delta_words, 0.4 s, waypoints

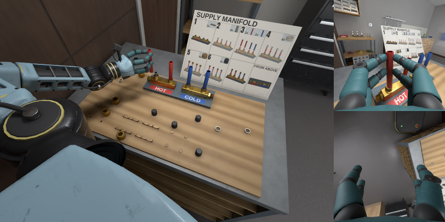R 504 201 -11, 0 100 0, -72 0 69, 112, tips 19 -66 131, 19 66 131, -19 66 131, -19 -66 131. L -75 387 561, 81 3 58, 58 -8 -81, 9, tips 18 14 130, 19 -12 131, -19 -12 131, -19 14 130. Base. Head 44 53. Camera 562, 0 80 60, 100 0 0

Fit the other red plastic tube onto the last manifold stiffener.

R right 0t500500500i500500500m500500500r500500500 L right 21 down 1 away 7 tipaway 4 cw 3 tipleft 1 close 9t500488496i500519491m500517492r500482492 B500500500
